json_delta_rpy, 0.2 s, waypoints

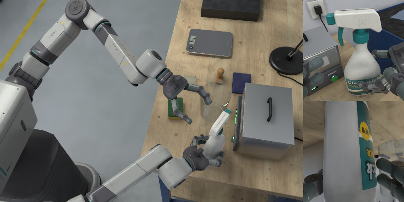R 870 141 90, 49 71 -50, -82 57 0, 59, tips 0 -38 145, 12 38 147, -12 39 147. L 800 210 220, 79 -45 -42, -54 -83 -13, 80, tips 0 49 145, 12 -48 147, -12 -48 147. Camera 823 -327 1070, -19 53 -83, 97 22 -8

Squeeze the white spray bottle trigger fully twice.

{"right": {"position": {"x": -1.6, "y": -5.7, "z": 3.7}, "grip": 0.66, "thumb": {"thumb_x": 0.0, "thumb_y": -15.0, "thumb_z": 0.0}, "index": {"index_x": 0.0, "index_y": 12.0, "index_z": 0.0}, "middle": {"middle_x": 0.0, "middle_y": 12.0, "middle_z": 0.0}}, "left": {"position": {"x": -19.2, "y": 16.2, "z": -11.2}, "rotation": {"roll": 6.3, "pitch": 6.0, "yaw": -5.2}, "thumb": {"thumb_x": 0.0, "thumb_y": -0.2, "thumb_z": 0.0}, "index": {"index_x": 0.0, "index_y": 0.4, "index_z": 0.0}, "middle": {"middle_x": 0.0, "middle_y": 0.3, "middle_z": -0.1}}}
